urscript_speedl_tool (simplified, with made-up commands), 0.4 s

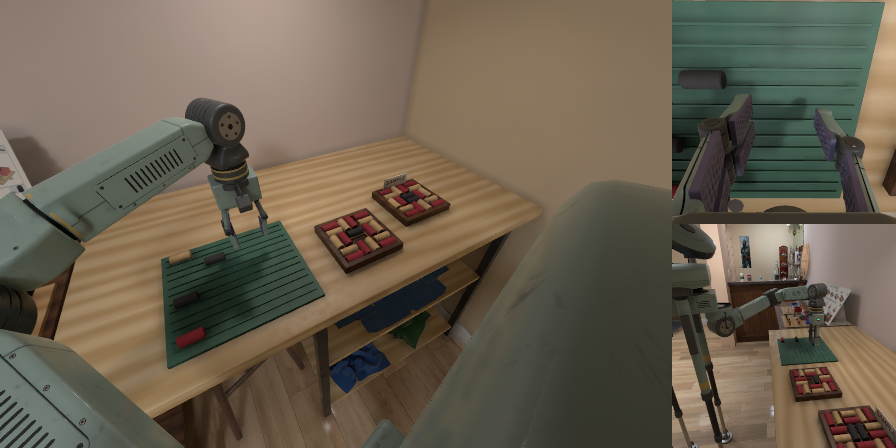R -197 394 433, 0 100 0, 87 0 49, 54. Base. Camera 475, 0 65 76, 100 0 0

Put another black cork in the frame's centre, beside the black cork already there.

speedl(in_tool([0.044, -0.175, 0.039, 0.00, 0.00, 0.00]), a=5)
rq_move(139)
set_base([0.000, 0.000, 0.000])
